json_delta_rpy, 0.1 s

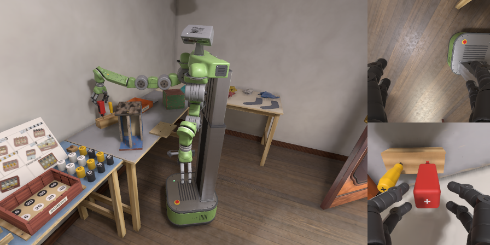R 752 -281 1022, 17 -17 -97, 72 70 0, 60, tips 18 -38 146, 18 38 146, -18 38 147, -18 -38 146. L 173 474 923, 0 0 -100, 0 -100 0, 126, tips 18 74 147, 18 -74 147, -18 -74 147, -18 74 147. Base. Camera 321 1221 1620, -15 -87 -47, -99 15 5

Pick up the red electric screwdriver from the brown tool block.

{"right": {"position": {"x": -0.4, "y": 0.2, "z": -16.8}, "grip": 0.48}}
